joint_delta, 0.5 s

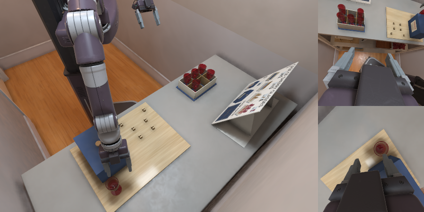R joints 84 57 37 56 0 9 0, 118 -726 140, 4 -36 -93, -99 -11 0, 68. L joints -9 11 46 124 -60 -44 7, 317 8 301, 22 -65 -73, -90 -43 11, 94. Torso joints 899. Base. Camera 226 -985 845, 9 61 -79, 99 -13 1

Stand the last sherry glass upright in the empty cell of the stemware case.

R537538468459492531510500 B500500500
